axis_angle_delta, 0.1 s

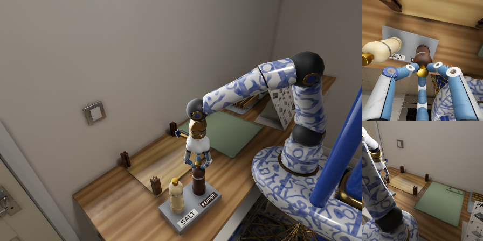R 334 349 203, 1 0 -100, -37 -93 0, 21, tips 0 -18 146, 15 10 145, -17 9 146. Base. Camera -47 794 812, 59 -58 -56, -72 -69 -6

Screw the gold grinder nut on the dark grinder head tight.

position: 0.1 -0.1 0.1; rotation: 0.00 0.00 1.00 6.1; gripper: 2.3; thumb: 0.0 -0.1 0.0; index: 0.1 0.0 0.0; middle: -0.1 0.1 0.0
base: 0.0 0.0 0.0
